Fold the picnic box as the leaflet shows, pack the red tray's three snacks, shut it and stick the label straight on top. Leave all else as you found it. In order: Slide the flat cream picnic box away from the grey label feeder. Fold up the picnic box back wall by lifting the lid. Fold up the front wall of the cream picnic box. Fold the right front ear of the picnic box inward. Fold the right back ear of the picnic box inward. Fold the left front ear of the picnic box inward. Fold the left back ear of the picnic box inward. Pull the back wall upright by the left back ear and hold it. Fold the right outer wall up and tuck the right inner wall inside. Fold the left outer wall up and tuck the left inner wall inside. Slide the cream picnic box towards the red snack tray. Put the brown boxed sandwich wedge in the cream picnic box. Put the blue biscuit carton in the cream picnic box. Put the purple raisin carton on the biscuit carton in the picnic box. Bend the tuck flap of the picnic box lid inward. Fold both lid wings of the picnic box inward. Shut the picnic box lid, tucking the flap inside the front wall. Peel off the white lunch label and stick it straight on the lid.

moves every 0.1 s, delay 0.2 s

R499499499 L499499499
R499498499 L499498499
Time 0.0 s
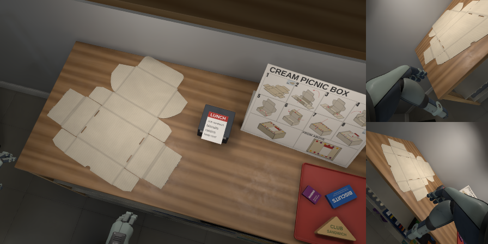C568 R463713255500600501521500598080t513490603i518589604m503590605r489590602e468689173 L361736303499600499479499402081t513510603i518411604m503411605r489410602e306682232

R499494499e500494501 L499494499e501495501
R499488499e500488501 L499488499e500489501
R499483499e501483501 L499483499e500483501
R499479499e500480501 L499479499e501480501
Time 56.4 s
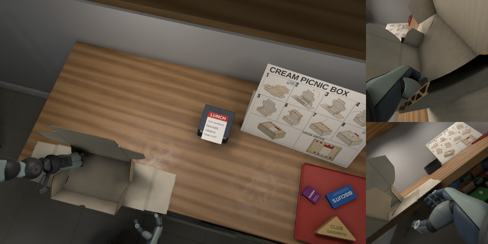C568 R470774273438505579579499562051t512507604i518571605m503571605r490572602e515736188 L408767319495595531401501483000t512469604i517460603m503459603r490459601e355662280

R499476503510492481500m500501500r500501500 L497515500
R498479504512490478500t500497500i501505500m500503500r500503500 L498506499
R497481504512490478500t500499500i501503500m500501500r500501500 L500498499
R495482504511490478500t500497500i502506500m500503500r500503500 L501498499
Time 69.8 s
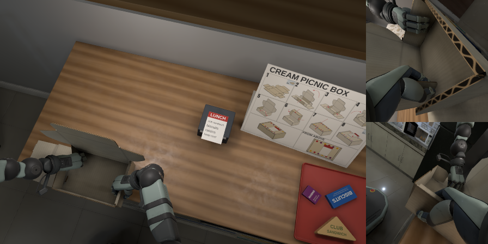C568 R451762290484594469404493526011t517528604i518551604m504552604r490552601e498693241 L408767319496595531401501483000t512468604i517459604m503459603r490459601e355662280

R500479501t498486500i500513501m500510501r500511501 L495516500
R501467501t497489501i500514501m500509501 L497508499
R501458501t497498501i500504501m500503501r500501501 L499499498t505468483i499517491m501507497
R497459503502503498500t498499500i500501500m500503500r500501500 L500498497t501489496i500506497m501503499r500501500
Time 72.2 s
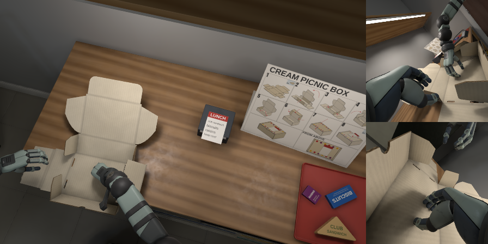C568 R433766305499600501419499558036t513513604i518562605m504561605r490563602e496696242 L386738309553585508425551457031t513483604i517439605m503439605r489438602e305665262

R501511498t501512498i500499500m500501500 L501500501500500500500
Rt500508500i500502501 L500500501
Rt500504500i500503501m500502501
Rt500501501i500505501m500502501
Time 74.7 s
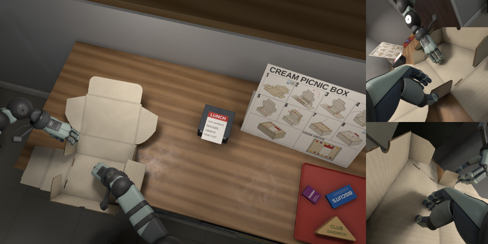C568 R433766305499600501418499558029t513519604i518559605m504562605r490563602e496696242 L402747333498600490402500522027t513480604i517441605m503439605r489441602e352675285

L501508500t500496500i500505500m500504500r500504500
Lt500496500i500505500m500504500r500504500
Lt500496500i500505500m500504500r500504500
Lt500496500i500505500m500504500r500504500
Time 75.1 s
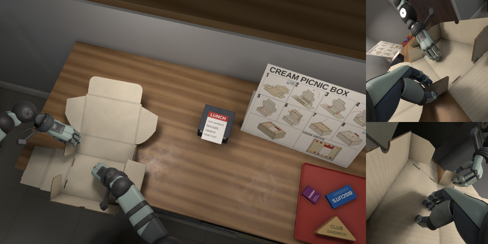C568 R433766305499600501418499558029t513519604i518559605m504562605r490563602e496696242 L403753334498600491402500522018t513475604i517446605m503444605r489446602e353678286

Lt500496500i500505500m500504500r500505500
Lt500496500i500505500m500504500r500505500
Lt500496500i500505500m500504500r500505500
Lt500495500i500505500m500504500r500505500
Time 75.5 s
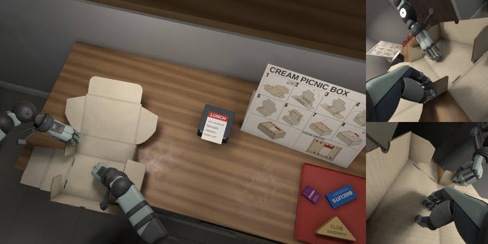C568 R433766305499600501418499558029t513519604i518559605m504562605r490563602e496696242 L402752334498600491402500521008t513471605i517452605m503448605r489451602e353678286

Lt500495500i500504500m500504500r500505500
Lt500500499i500502499m500504500r501500500
Lt500500499i500501499m500505500r500499500
Lm500505500
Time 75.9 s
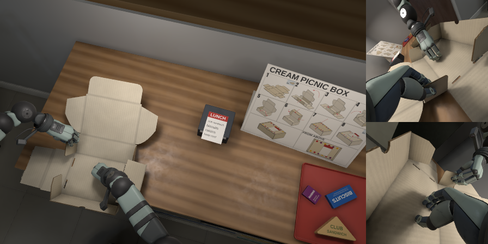C568 R433766305499600501418499558029t513519604i518559605m504562605r490563602e496696242 L403752334498600491402500521002t513469605i518456606m503453605r489455603e353678286

Lt500491498i500503499m500499500r500501499
Lt501486496i500504498m500499499r500502499
Lt501482495i500506498m500500499
L501500499m500501499
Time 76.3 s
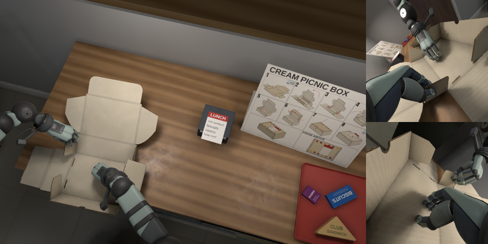C568 R433766305499600501418499558029t513519604i518559605m504562605r490563602e496696242 L402752334498600491402500521000t513470605i517459605m503456605r489455602e353678286

L502500494503501500500t501486495
L501499488507501499500i499508497
L500499485508500499500
L498501485508499499500
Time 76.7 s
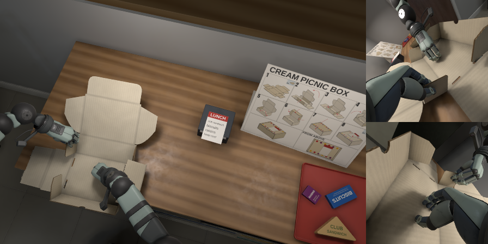C568 R433766305499600501418499558029t513519604i518559605m504562605r490563602e496696242 L403752332499600494402500522000t513468605i519457606m503455605r489455602e353676285

L499502486508497498500
L501503486507495498500
L503504486507492499500
L504505487508489500500
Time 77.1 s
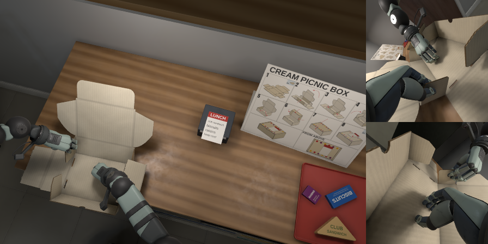C568 R433766305499600501418499558029t513519604i518559605m504562605r490563602e496696242 L402752326501600507402500518000t513468605i519457606m503456604r489455602e352664281

L503507487508488500500
L503508487507488500500
L504509489507488500500t503487495i498509496e503494496
L505511490508488501500
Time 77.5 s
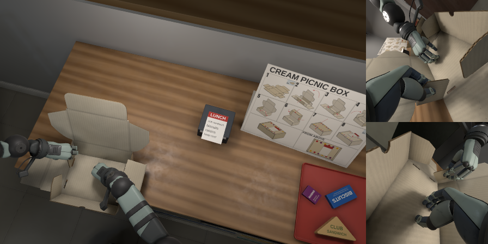C568 R433766305499600501418499558029t513519604i518559605m504562605r490563602e496696242 L403754321500598520400499502000t512468605i519457606m503455604r489455602e353655277

L505512490508488501500
L504513491506489501500
L503515495503493501500
L502518499500498500500
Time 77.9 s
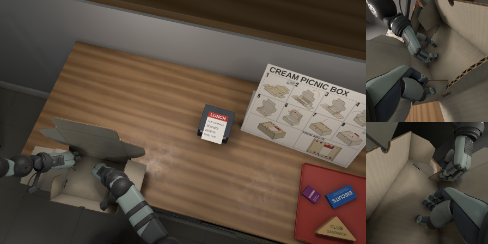C568 R433766305499600501418499558028t513519604i518559605m504562605r490563602e496696242 L405758317494595531401499484000t513467604i519457606m503455604r489455602e356652275

L500520500498500500500
L499520501497500500500
L500519501
L500518501498500500500
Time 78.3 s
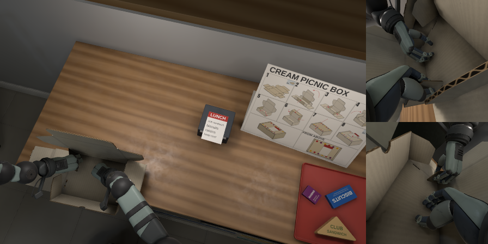C568 R433766305499600501419499558028t513520604i518559605m504562605r490563602e496697242 L405763316493594532402499480000t512467604i519457606m503456604r489456602e359655276

L500513501t504487496i498510496
L499510500t502486496i498508497
hold
hold
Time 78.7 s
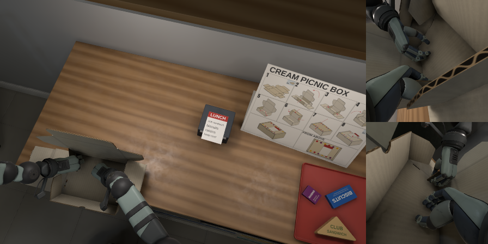C568 R433766305499600501419499558028t513520604i517560605m504562605r490563602e496697242 L406767316493595531402500480000t512469605i518458605m503456604r489456602e359659278

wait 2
L498513501t504481493i499510496m500502499r500501500
R501508498 L498516500t506469484i499517491m500505497r501503499
R501489498499498500500i500502500 L497516501t509457471i498525485m501509494r501505498
R501466498499497500500t500496500i500502500m500501500
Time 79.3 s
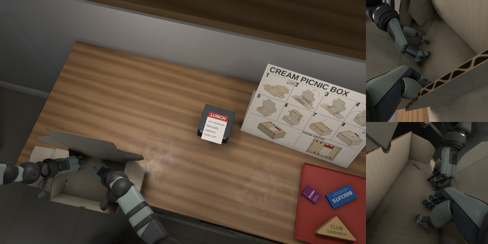C568 R433766305499600501419499558028t513520604i517560605m504562605r490563602e496697242 L406767316494595531402500480000t510469605i517459605m503456604r489456602e359659279

R501448500500497500500t500496500i500503500m500502500r500502500
R502445499500498500500t500498500i500501500m500501500r500501500e506472494 L496516499498501501500t508457470m499507496
R505450496499501502500t500496500i500503500m500503500r500503500
R509457494498506504500t500498500i500502500m500502500r500501500
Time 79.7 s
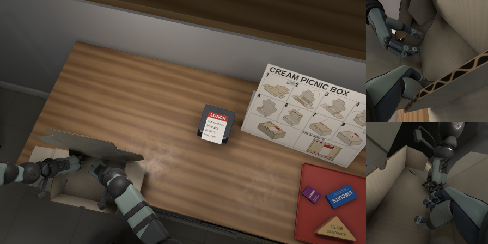C568 R433753304500600500417500555033t513517604i517562605m504563605r490563602e497688241 L406767316494595531402501479000t512468605i517460605m506459602r490458601e359659279

R517472488496515508500t500495500i500505500m500504500r500504500
R524486483494522511500t500498500i500501500m500501500r500501500
R527495482494525513500t500496500i500504500m500504500r500504500
R526497482495525513500t500499500i500501500m500501500r500501500
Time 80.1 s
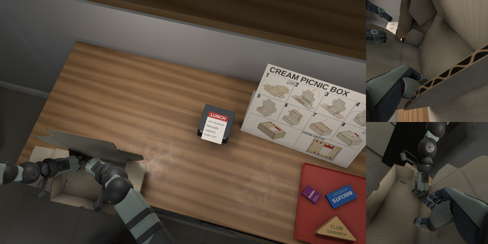C568 R437735300493600498423496564039t512514604i517565605m504566605r490566602e503681235 L406767316495595531402501480000t512468605i517459605m506458603r490458601e359659279

R524499482495525513500t500495500i500505500m500505500r500505500e528515464
R522501482495525512500t500499500i500501500m500501500r500501500e523514465
R520505483496526511500t500496500i500504500m500504500r500504500e521515465
R518508483498526511500t500499500i500501500m500501500r500501500e517514465
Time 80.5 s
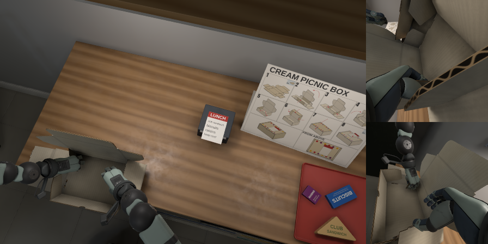C568 R448733292472596497454489588045t512511604i517568605m503568605r490569602e517687219 L406767316495595531402501480000t512468605i517460605m506458603r490458601e359659279

R516510483499526511500t500495500i500504500m500504500r500504500
R515512483499526511500t500499500i500501500m500501500r500501500
R514513484500526511500t500496500i500504500m500504500r500504500
R512514484500526511500t500499500i500501500m500501500r500501500
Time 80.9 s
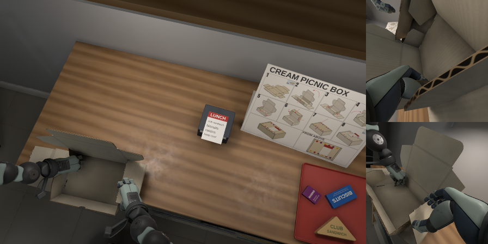C568 R456735284457590509494488599051t512508604i517571605m503572605r490572602e525692204 L406767316495595531402501480000t512468605i517460605m506458603r490458601e359659279

R512514483500527510500t500495500i500504500m500504500r500505500
R512516484500526510500t500499500i500501500m500501500r500501500
R509525487501522509500t500496500i500504500m500504500r500504500
R505533490500517507500t500495500i500505500m500505500r500505500
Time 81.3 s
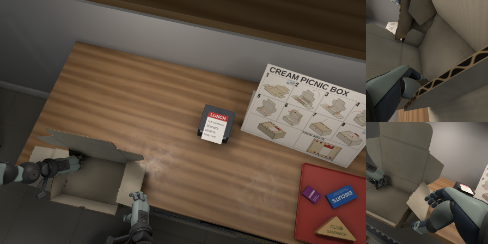C568 R463742276450581531541490591059t512504604i518575605m503575605r490576602e528697190 L406767316495595531402501480000t512468605i517460605m506458603r490458601e359659279

R501530495500510504500
R495520502
R487509507501498498500
R481502509502497497500e496511518
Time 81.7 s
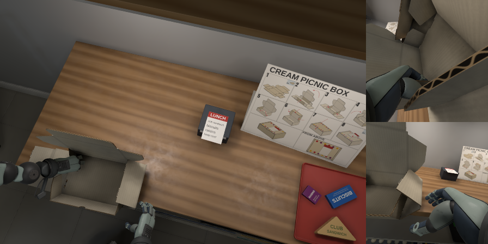C568 R465752272450576542559495580068t512499604i518580605m503580605r489580602e528703187 L406767316495595531402501480000t512468605i517460605m506458603r490458601e359659279

R479500510501501496500e493511530
R478500510500506494500e487504550
R481499510500506494500e480494561
R488498511500503495500e476487558
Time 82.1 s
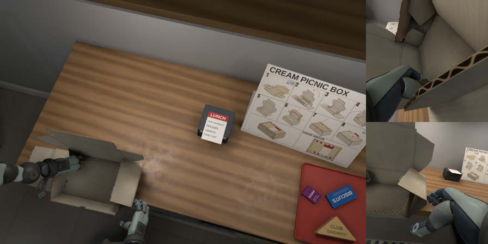C568 R459755275453577543559491580070t512498604i517581605m503580605r489581602e526707196 L406767316495595531402501480000t512468605i517460605m506458603r490458601e359659279

R493497511500502496500e473481554
R495497511499502496500e469472552
R497496515498501493500i502500500e470467541
R498495521496497490500t501500500e482470522
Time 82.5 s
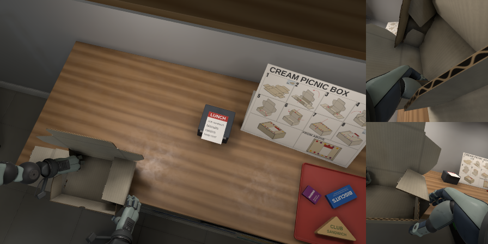C568 R453754279461580546563486577070t512498604i516581605m503580605r490581602e516703220 L406767316495595531402501480000t512468605i517460605m506458603r490458601e359659279

R497495521495494491500i503500500e494477508
R498498513497496495500
R498499507499498498500i503501500
R498499504i504501500
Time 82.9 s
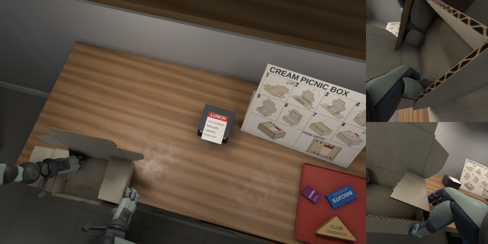C568 R452752285469586541559483579071t511496604i516580605m503580605r490581602e508691231 L406767316495595531402501480000t512468605i517459605m506458603r490458601e359659279

Rt502502501
Rt502503501
Rt503503501
R496498503502498497500t503504501i504501501 Lt507462476i498522487m498506497
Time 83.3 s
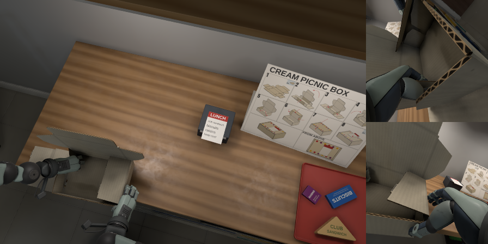C568 R452752286470587540557483580072t511496604i517581605m503580605r490581602e508690231 L406767316494595531402501480000t512468605i517460605m506458603r490458601e359659279

R494496504505496490500e479485518 L496516499t505468483i498518491m498503499r500501499
R493495504507493485500e467472526 L495516499t504473488i499514493m498502499r500501500
R490494505508490483500i504500500e467471520 Lt504476490i499512495m500501500r500500501
R489495504505487484500t500502500i504502500m500499500r500499500e480476510 Lt503478491i499510495m501500500
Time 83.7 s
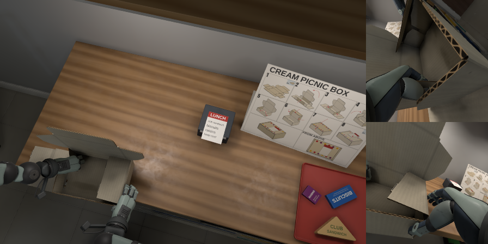C568 R452752286475587542554477581071t513497605i517581606m503580605r490581602e505687235 L406767316494595531402501480000t511469605i517460605m504459603r490458601e359659279

R490497503502485485500t499506501i501498501m500498501r500496500e502479493 Lt503480493i499509496m501500500
R493500502499485488500t500510501i499494501m500497500r500495500e517482482 Lt503482493i499509496
R493500502499487494500t499513501i498493501m502496500e520484478 Lt502483494m499500500r500501499
R492500503499488497500e516487481 Li501508497
